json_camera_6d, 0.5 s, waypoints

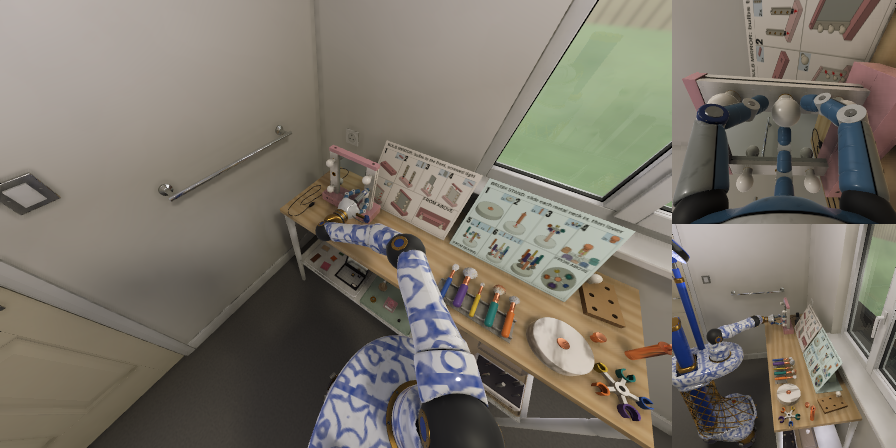R 115 -124 944, 61 -60 52, -35 38 85, 42, tips 0 -29 146, 26 15 147, -24 15 147. Base. Head 22 50. Camera 803, 0 -64 -77
{"arm": {"position": [0.115, -0.124, 0.944], "rotation": [0.708, 0.706, -0.020, -0.355, 0.379, 0.855], "gripper": 0.042, "thumb": [0.000, -0.029, 0.146], "index": [0.026, 0.015, 0.147], "middle": [-0.024, 0.015, 0.147]}, "base": [0.000, 0.000, 0.000], "head": [0.385, 0.871]}

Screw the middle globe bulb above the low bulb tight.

{"arm": {"position": [0.115, -0.124, 0.944], "rotation": [0.761, 0.263, -0.593, 0.218, 0.757, 0.616], "gripper": 0.043, "thumb": [0.000, -0.028, 0.146], "index": [0.026, 0.015, 0.147], "middle": [-0.025, 0.015, 0.147]}, "base": [0.000, 0.000, 0.000], "head": [0.385, 0.871]}
